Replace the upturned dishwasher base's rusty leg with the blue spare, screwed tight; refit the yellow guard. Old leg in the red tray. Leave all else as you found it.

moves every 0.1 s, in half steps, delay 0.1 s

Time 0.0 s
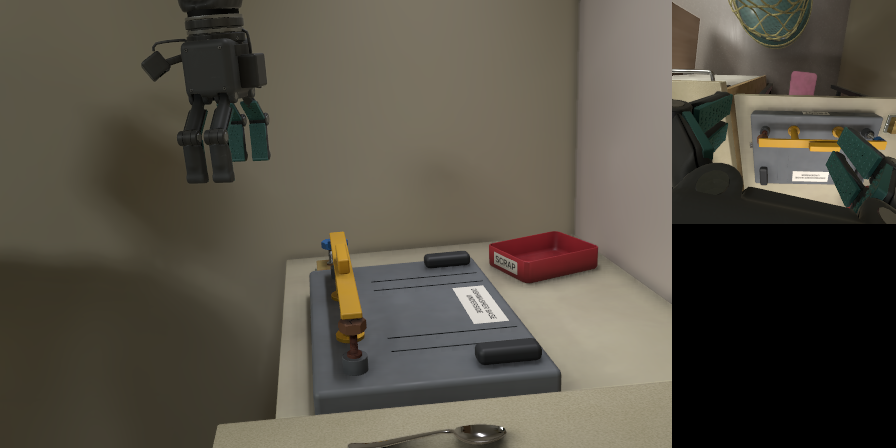C516 R470537440500600500522500598112e414433344

hold
B501500504
B505500515
B509500529
R504502503 B513501542
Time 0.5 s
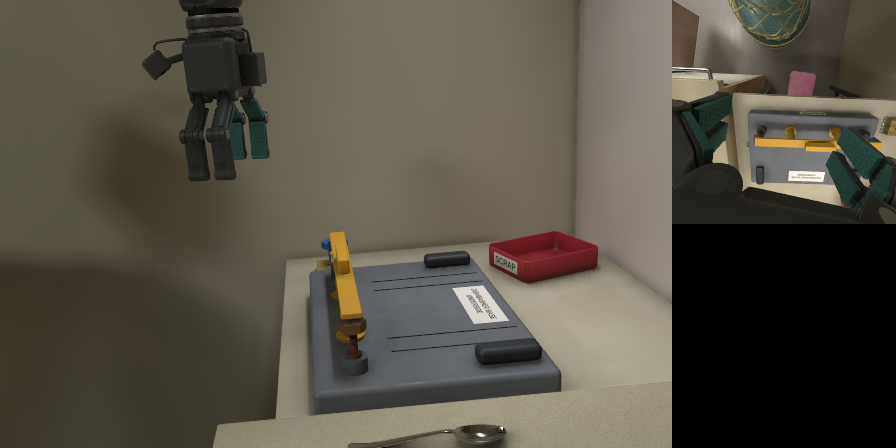C516 R470537444500600500517500598112e419433346

B517501554
R500500504 B520501562
B522501569
R499500503 B523502574
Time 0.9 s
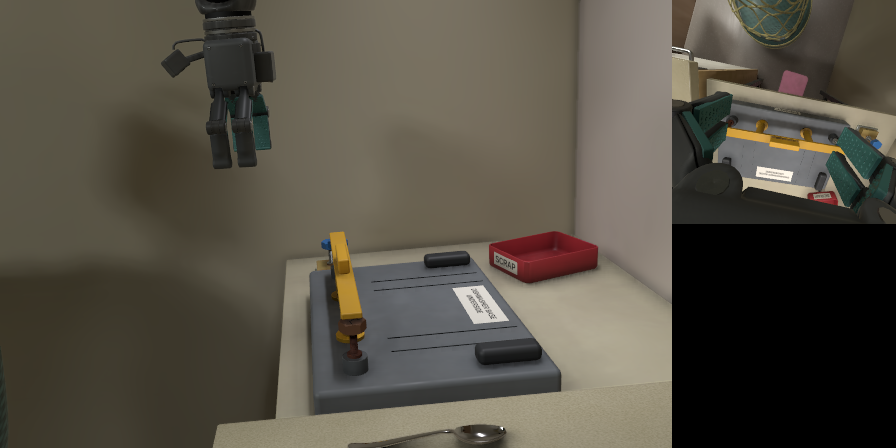C516 R470537470500600500496500600112e438433361

B523502573
B522502570
B520501562
B518501555
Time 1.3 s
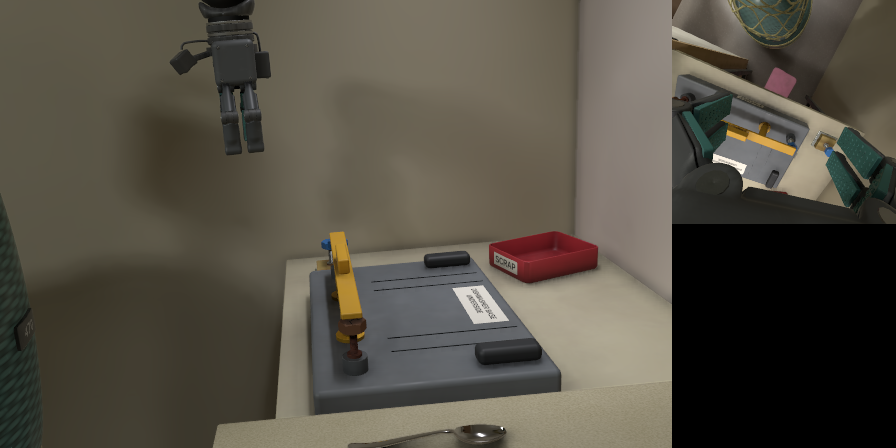C516 R465537491500600500478500598112e455433381

B514501545
R499500498 B510501532
R498498496 B506500517
hold
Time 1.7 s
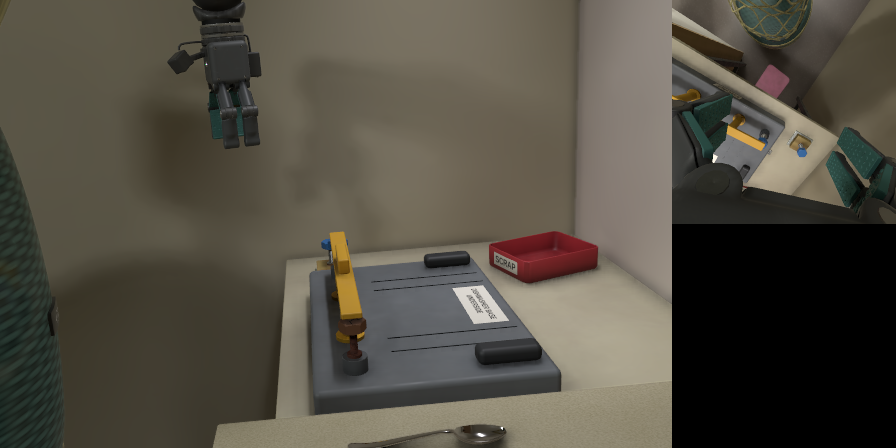C516 R461537503500600500468500595112e462432391

R501500497
hold
R500500500
hold
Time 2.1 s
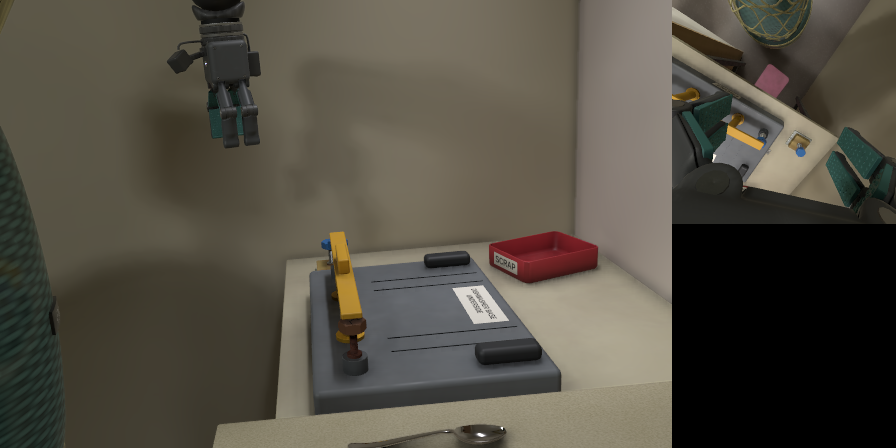C516 R461537502500600500468500595112e463433391

hold
hold
hold
R506504494500504500460
R515510485500508500460
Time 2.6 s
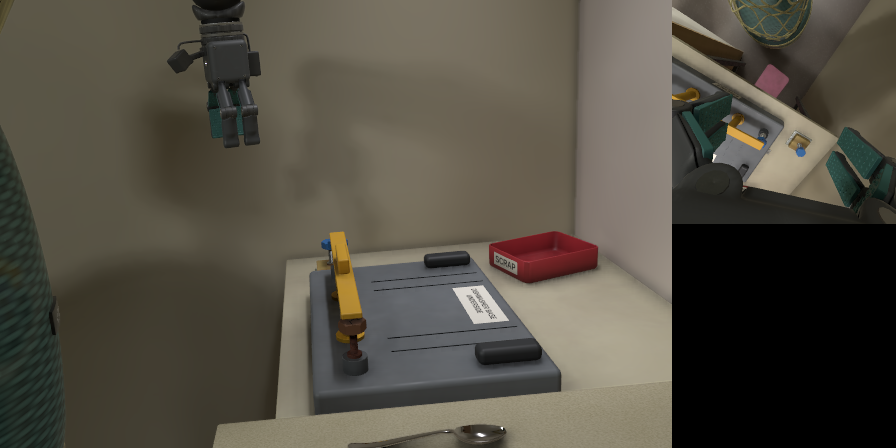C516 R461537502500600500468500595112e463432391

R530520472500514500460
R546528459500522500471
R560536447500530500500e511500469
R570544440500534500500e513500466
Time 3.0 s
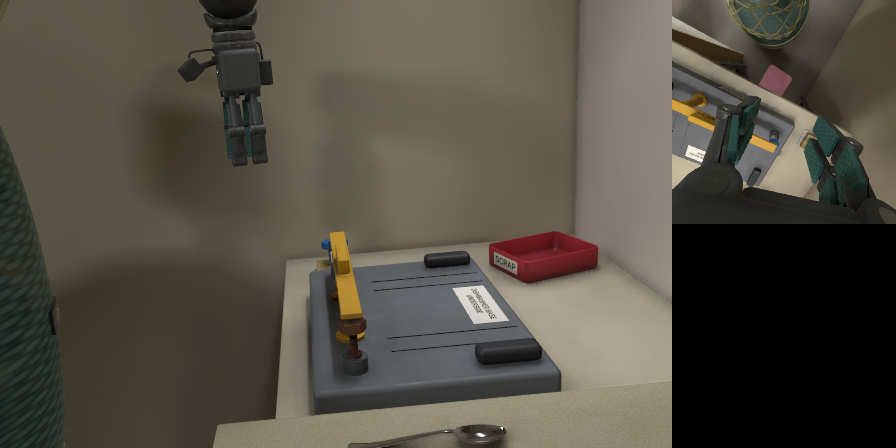C516 R469542495500600500482500598060e464432386

R574548435500536500500e510500467
R574546435499538498500e509500470
R572544436499536498500
R570544437500536500500
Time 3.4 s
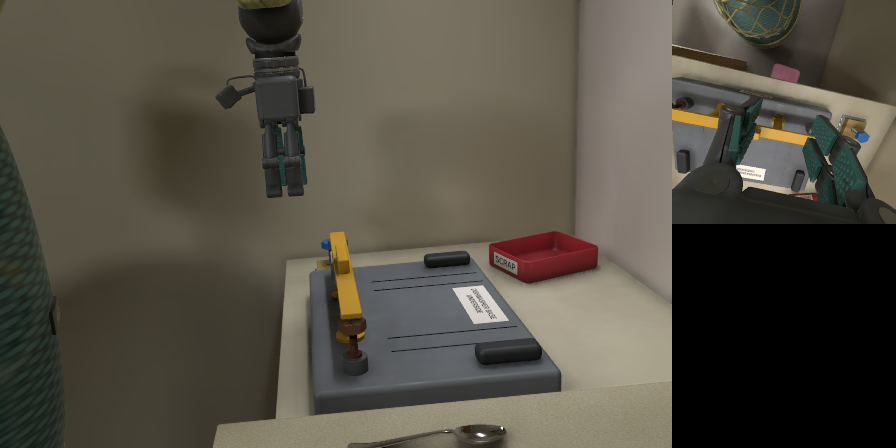C516 R485552481500600500509500600060e467433379

R564540445500532500500
R552532454499526498500e508504489
R534522470499518498500
R520512482499514498500
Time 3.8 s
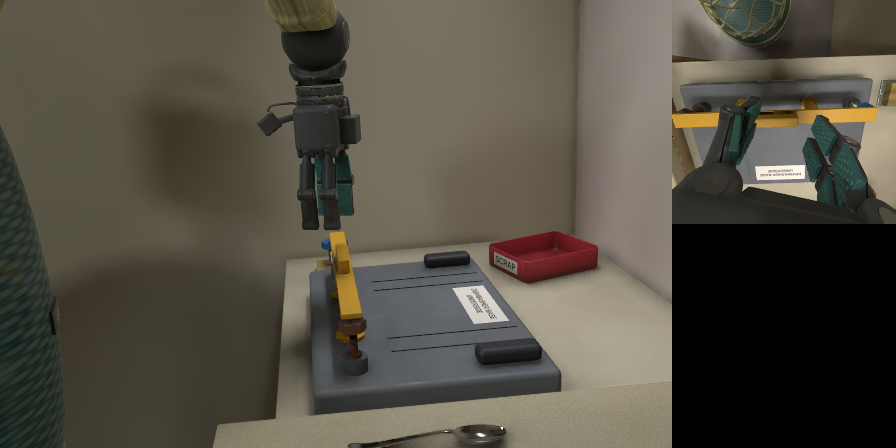C516 R499561469500600501532500595060e469433375

R510504493499524498500
R502500499499540498500
R498500501498570501500e448478542
R498500501498596501500e430474556
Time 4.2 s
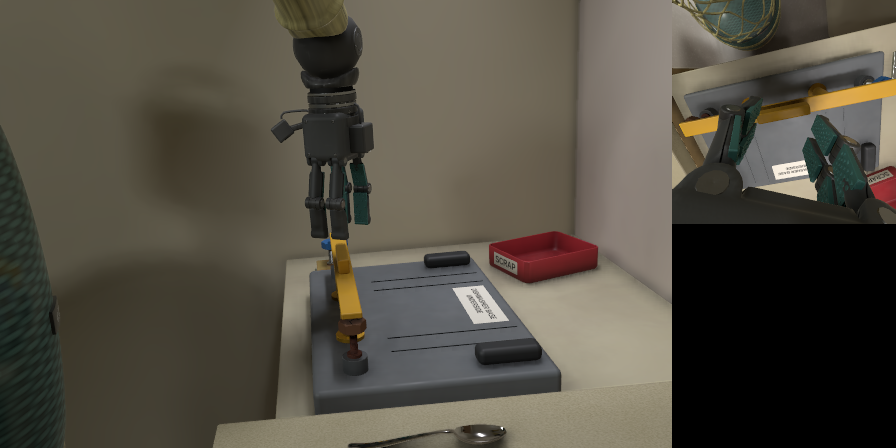C516 R500562468500600500561500579060e462430381

R501500502499608498500e419472564
R498498501499606498500
R500498500500582500500
R502500499500556500500
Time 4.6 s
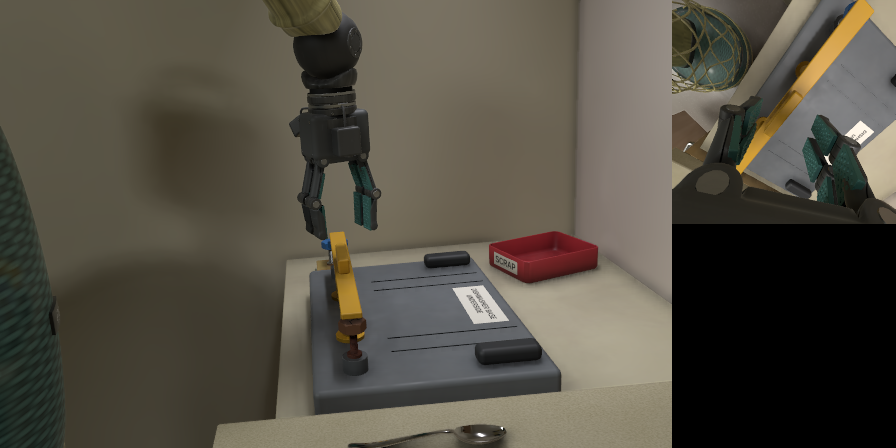C516 R500562468500600500599500517060e446426394

R502500499500528500500
hold
hold
hold
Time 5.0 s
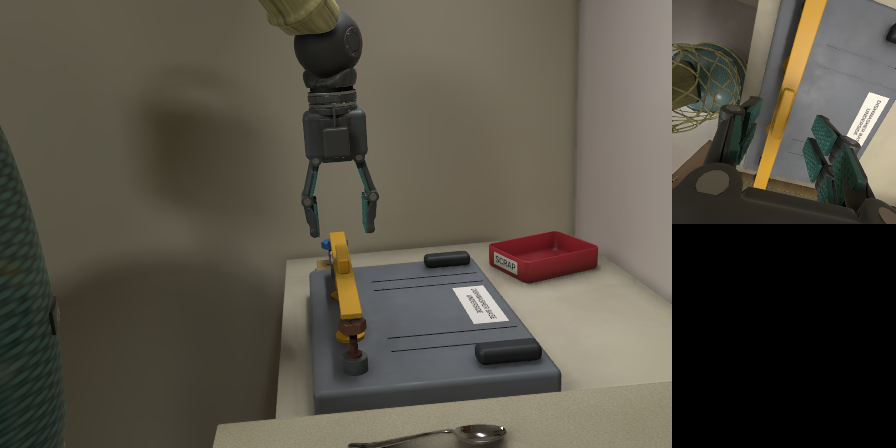C516 R500562468500600500600500505060e443425397

R498508501e506502499
R497516499500498500475e510504501
R496526497e511506508
R496532497e512508514
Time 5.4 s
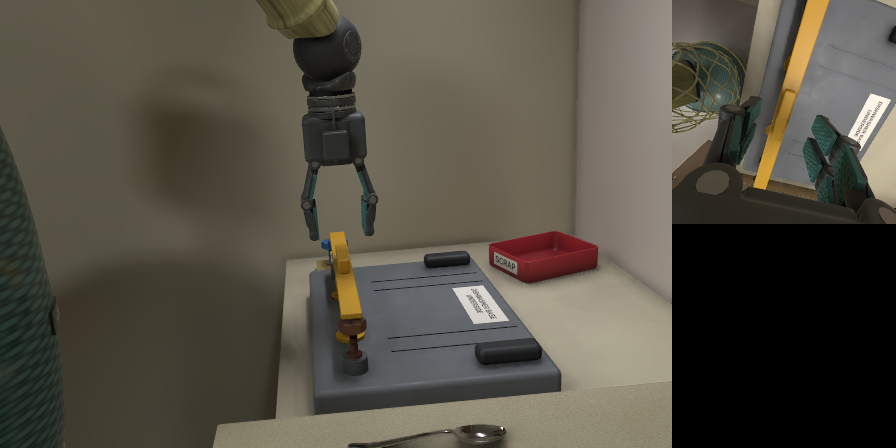C516 R500565468500600500600500506044e445426397

R497534499e513510516
R498532501e513508516
R500522500e508506511
R500514500e506504506
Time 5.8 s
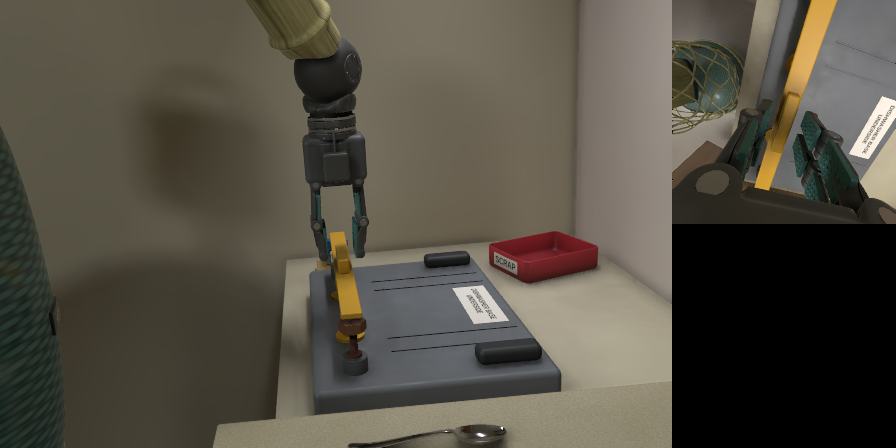C516 R499571468500600500600500506035e447428401

Re504502503
hold
R500500500500500500464
hold
